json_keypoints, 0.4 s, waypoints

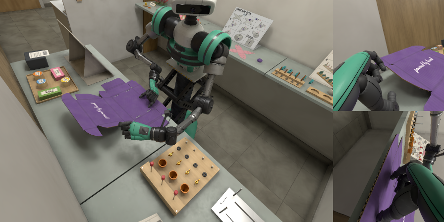R 385 40 830, 78 -6 -63, 8 100 1, 56, tips 10 -2 125, 11 95 125, 6 43 73, -10 40 65, -21 40 58. L 623 205 921, 24 -72 -65, -70 34 -63, 31, tips 16 -15 107, 16 -79 108, 6 -43 74, -10 -40 66, -21 -39 60. Base. Camera 851 645 1574, -51 -46 -73, -74 66 11
{"right": {"points": [291.6, 46.6, 905.1, 381.6, 1.6, 829.4, 387.7, 77.8, 829.9], "thumb": [9.7, -2.1, 124.8], "index": [11.3, 95.3, 125.0], "middle": [6.1, 43.5, 72.9], "ring": [-10.3, 40.4, 64.7], "little": [-21.3, 39.5, 58.4]}, "left": {"points": [594.4, 291.6, 999.1, 605.3, 214.1, 904.7, 640.6, 196.7, 936.8], "thumb": [15.6, -15.2, 107.1], "index": [15.8, -78.6, 107.6], "middle": [6.4, -43.3, 74.1], "ring": [-9.9, -40.3, 66.2], "little": [-21.5, -38.9, 59.7]}, "base": [0.0, 0.0, 0.000]}

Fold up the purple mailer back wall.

{"right": {"points": [293.9, 45.8, 899.6, 382.7, -0.7, 822.8, 388.8, 77.3, 822.5], "thumb": [15.6, -3.6, 124.7], "index": [14.7, 96.8, 125.8], "middle": [6.1, 43.5, 73.0], "ring": [-10.5, 40.4, 64.9], "little": [-20.8, 39.7, 57.8]}, "left": {"points": [637.3, 290.0, 964.6, 619.5, 201.7, 881.3, 667.2, 191.7, 897.5], "thumb": [15.8, -14.8, 107.6], "index": [16.2, -78.5, 107.7], "middle": [5.7, -44.0, 73.6], "ring": [-9.9, -39.9, 66.0], "little": [-21.3, -38.9, 59.8]}, "base": [0.0, -0.1, -0.001]}
